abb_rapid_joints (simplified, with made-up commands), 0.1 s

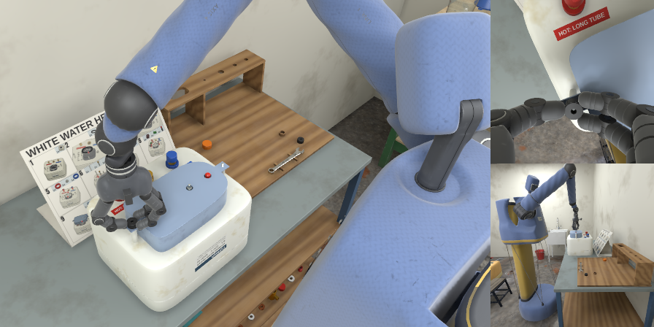R joints 129 -6 -115 112 -50 26 -40, 538 233 262, 0 0 -100, -37 -93 0, 15, tips 0 -20 158, 15 17 160, -15 18 160. Torso joints 705. Base. Camera -84 528 1113, 50 -52 -70, -67 -74 7
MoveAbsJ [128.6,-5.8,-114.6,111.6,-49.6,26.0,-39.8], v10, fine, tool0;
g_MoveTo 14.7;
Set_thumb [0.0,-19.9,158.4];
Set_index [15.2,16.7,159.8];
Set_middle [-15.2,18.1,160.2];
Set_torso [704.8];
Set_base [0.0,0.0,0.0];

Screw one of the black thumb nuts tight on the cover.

MoveAbsJ [126.3,-5.0,-112.0,111.3,-53.9,25.0,-16.4], v150, fine, tool0;
g_MoveTo 0.0;
Set_thumb [0.0,-16.1,156.3];
Set_index [15.2,13.0,158.1];
Set_middle [-15.2,13.7,158.3];
